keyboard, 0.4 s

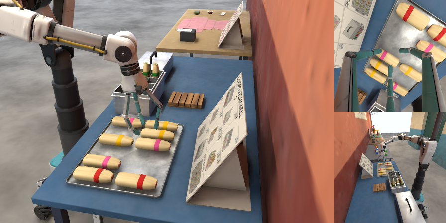R -83 559 892, 18 98 -4, -96 18 21, 60, tips 0 -36 200, 32 18 200, -32 19 199. Base. Camera 689, -1 49 87, 100 1 0

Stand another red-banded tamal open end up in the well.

> d15 f27 s86
